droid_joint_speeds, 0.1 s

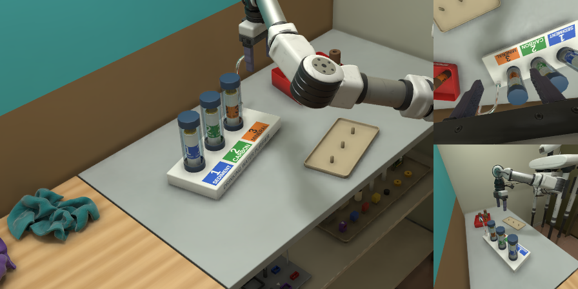R joints -61 107 75 90 73 104 141, 745 123 1135, 1 0 -100, -10 99 0, 78. Torso joints 666. Base. Camera -278 1194 1949, 61 -53 -59, -70 -71 -8

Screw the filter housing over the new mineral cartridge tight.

[-0.02, 0.00, -0.01, 0.03, -0.01, 0.00, -0.01, 0.29, 0.000, 0.000, 0.000, 0.00]
